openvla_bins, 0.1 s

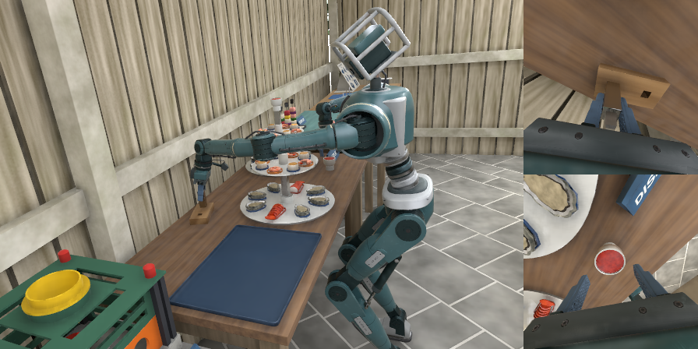R 326 -106 1848, 16 97 17, 92 -21 34, 78. L -243 87 1549, -11 92 37, -6 36 -93, 26. Base. Camera 1446, -10 -93 -35

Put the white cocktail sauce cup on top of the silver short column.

128 133 132 128 128 128 181 127 121 125 128 128 128 0 128 128 128
